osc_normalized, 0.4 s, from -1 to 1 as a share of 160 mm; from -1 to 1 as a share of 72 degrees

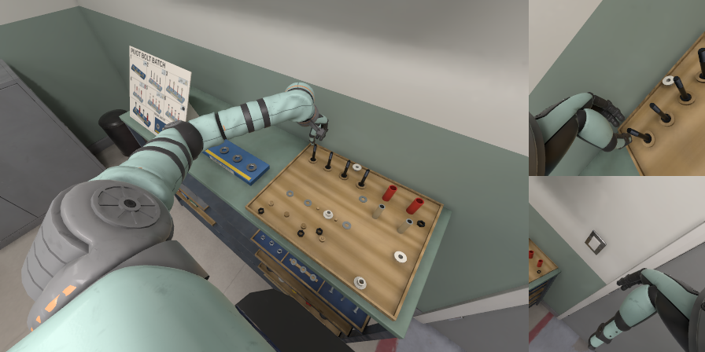R 405 -351 507, 0 0 -100, 100 0 0, 81, tips 13 -10 103, 18 89 104, 3 90 105. L 594 284 108, 0 0 -100, -100 7 0, 21, tips 13 -23 105, 20 -56 105, 5 -56 105. Base. Head 40 47. Camera 99 51 582, 45 44 -77, 64 -76 -6

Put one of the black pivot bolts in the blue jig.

[0.000, 0.000, 0.000, 0.000, 0.000, 0.000, -1.00, 0.000, 0.000, 0.000, 0.000, 0.000, 0.000, 0.000, 0.000, 0.000, -0.005, 0.001, -0.103, 0.000, 0.000, 0.000, 0.47, 0.000, 0.000, 0.000, 0.000, 0.000, 0.000, 0.000, 0.000, 0.000, 0.000, 0.000, 0.000, 0.000, 0.000]
